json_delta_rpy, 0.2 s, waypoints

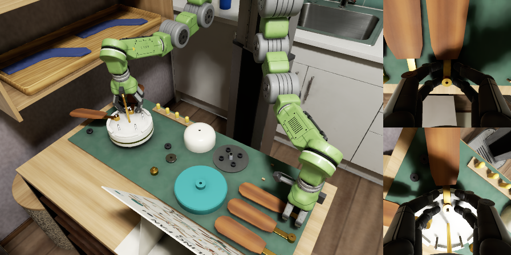R 519 -69 99, -9 -8 -99, -81 59 3, 28, tips 19 -22 146, 18 22 147, -18 22 146, -18 -22 146. L 336 588 26, 0 0 -100, -95 -31 0, 23, tips 19 20 146, 18 -19 147, -18 -19 147, -18 19 146. Base. Camera 812 760 786, -41 -59 -69, -81 59 -3

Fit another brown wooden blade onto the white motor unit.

{"right": {"position": {"x": 0.0, "y": 0.1, "z": 0.0}, "thumb": {"thumb_x": 0.0, "thumb_y": -0.1, "thumb_z": 0.0}, "index": {"index_x": 0.0, "index_y": 0.7, "index_z": 0.0}, "middle": {"middle_x": 0.0, "middle_y": 0.7, "middle_z": 0.1}, "ring": {"ring_x": 0.0, "ring_y": 0.4, "ring_z": 0.0}}, "left": {"position": {"x": 0.1, "y": 0.0, "z": 0.0}, "grip": 0.12, "thumb": {"thumb_x": 0.0, "thumb_y": -4.0, "thumb_z": 0.0}, "index": {"index_x": 0.0, "index_y": 5.0, "index_z": 0.0}, "middle": {"middle_x": 0.0, "middle_y": 6.0, "middle_z": 0.0}, "ring": {"ring_x": 0.0, "ring_y": -4.0, "ring_z": 0.0}}, "base": {"forward": -0.2, "left": 0.1, "turn_left": 0.0}}
